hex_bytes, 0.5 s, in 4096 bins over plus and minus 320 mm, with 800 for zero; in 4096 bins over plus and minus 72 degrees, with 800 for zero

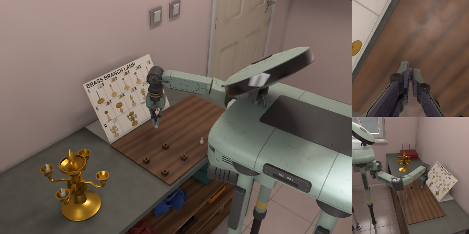R -76 1006 1334, 0 100 1, 99 0 -11, 4. Base. Camera 1903, 1 59 81, 100 -2 0

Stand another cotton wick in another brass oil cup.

54A66C6977FA7F780FFFF800800800
